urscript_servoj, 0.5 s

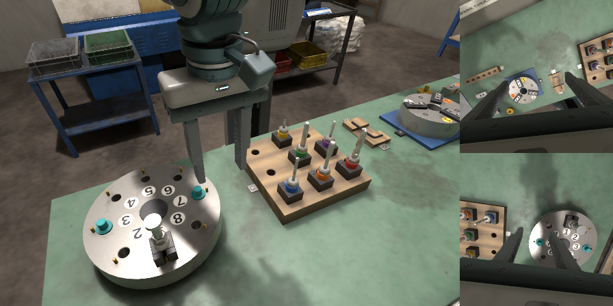R joints 115 26 -121 66 -62 83 19, 743 -257 184, 0 -1 -100, 22 -98 1, 60. L joints 126 43 -110 81 114 -100 35, 638 348 315, 0 0 -100, 0 -100 0, 128. Torso joints 691. Camera 1037 -289 481, -73 12 -67, 19 98 -3
servoj([2.0153, 0.4624, -2.1182, 1.1499, -1.0798, 1.4476, 0.3231]) # right
rq_move(136) # right
servoj([2.2011, 0.7565, -1.9144, 1.4068, 1.9925, -1.7479, 0.6096]) # left
rq_move(0) # left
set_torso([0.691])

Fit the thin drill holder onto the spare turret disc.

servoj([2.0305, 0.3239, -2.0987, 1.3265, -1.0501, 1.3516, 0.6022]) # right
servoj([2.2017, 0.7554, -1.9140, 1.4049, 1.9929, -1.7488, 0.6089]) # left
